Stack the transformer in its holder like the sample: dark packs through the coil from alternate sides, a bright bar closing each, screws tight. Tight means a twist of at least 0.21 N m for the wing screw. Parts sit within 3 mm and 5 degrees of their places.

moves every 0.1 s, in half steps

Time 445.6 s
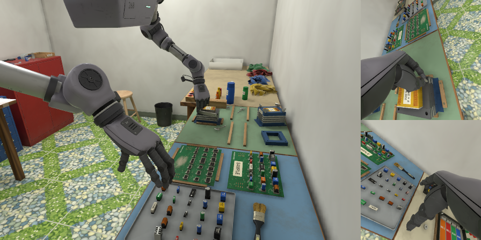C523 R478578361500600500596500472096t515488623i526605624m505606625r484606622l460602603e382496349 L522615549503598519486481597000t513458623i521446625m505455563r488458556l472460551e461512585

L498502490530502493500
L499502492530500495500
L502504493528500494500
L502504493528502494500
L498502494526502495500
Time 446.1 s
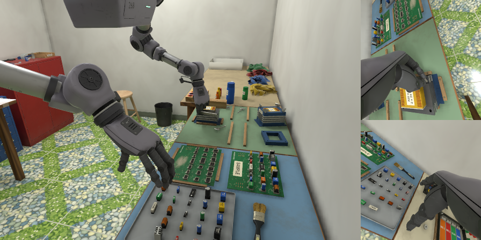C523 R478578361500600500596500472096t515488623i526605624m505606625r484606622l460602603e382496350 L522615548508590544485458589000t514459623i521446624m505455563r488457556l472460550e449525571

L498502494520500497500
L499502498512500498500
L502500499506500500500
hold
hold
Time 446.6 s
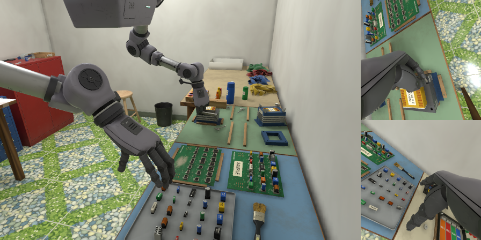C523 R478578361500600500596500472096t515488623i526605624m505606625r484606622l460602603e382496349 L522615547509586551484451586000t514459623i521446624m505455563r488457556l472460550e445531563

hold
L501500502500496500500t507485494
L501502502500492500500
L503502501500490500500
L502500499500488500500
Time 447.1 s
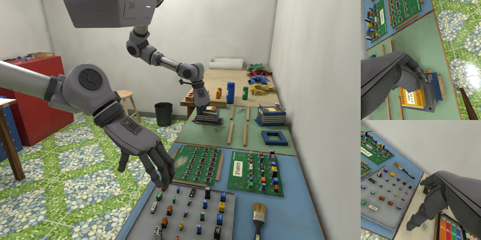C523 R478578361500600500596500472096t515488623i526605624m505606625r484606622l460602603e382496349 L523615547507586551480451585000t515459623i521446624m505455563r488457556l472460550e445531563

L502500499500488500500
L503500501500488500500
L503500501500488500500
L503502501500488500500
L503502501500490500500
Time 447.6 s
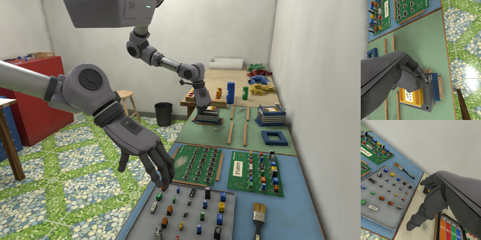C523 R478578361500600500596500472096t515488623i526605624m505606625r484606622l460602603e382496349 L523615547500586552470451582000t515459623i521446624m505455563r488457556l472460550e446532562

L501500502500492500500
hold
hold
hold
Lt503492498i499508497
Lt500499500i500501500
